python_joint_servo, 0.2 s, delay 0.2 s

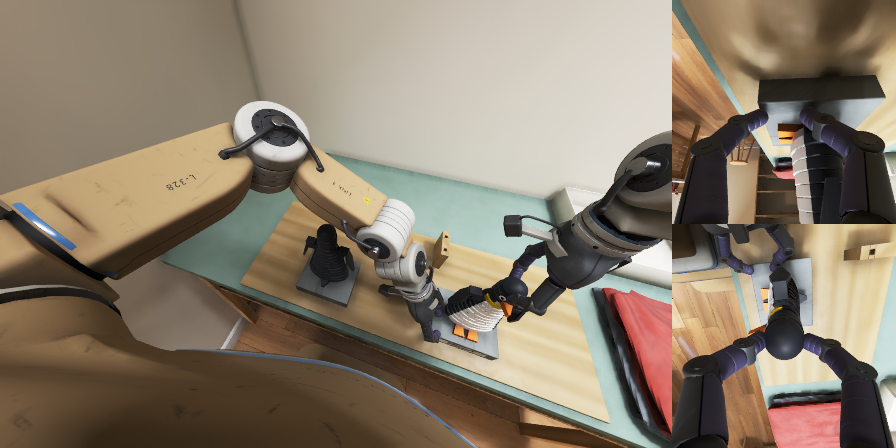R joints 138 22 -129 123 -51 26 -166, 329 -204 1009, 0 0 -100, 99 -15 0, 29, tips 0 -23 145, 0 23 146. L joints 88 -11 -118 88 -30 -7 7, 295 -140 835, -1 -54 -84, 100 -1 0, 29, tips 0 23 146, 0 -23 146. Torso joints 502. Base. Head 20 52. Camera 92 24 1365, 58 21 -79, 34 -94 0
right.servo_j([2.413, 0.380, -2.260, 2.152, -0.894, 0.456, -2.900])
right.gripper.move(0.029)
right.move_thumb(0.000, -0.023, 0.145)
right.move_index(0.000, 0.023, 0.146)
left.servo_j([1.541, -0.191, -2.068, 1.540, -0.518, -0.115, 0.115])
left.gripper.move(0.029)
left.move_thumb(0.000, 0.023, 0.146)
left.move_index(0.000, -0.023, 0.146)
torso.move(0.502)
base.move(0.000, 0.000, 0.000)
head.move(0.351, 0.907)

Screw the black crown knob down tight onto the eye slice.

right.servo_j([2.387, 0.401, -2.216, 2.146, -0.944, 0.455, -2.442])
right.gripper.move(0.014)
right.move_thumb(0.000, 0.009, 0.129)
right.move_index(0.000, -0.023, 0.119)
left.servo_j([1.539, -0.192, -2.069, 1.537, -0.518, -0.114, 0.114])
left.gripper.move(0.032)
left.move_thumb(0.000, 0.024, 0.146)
head.move(0.348, 0.907)
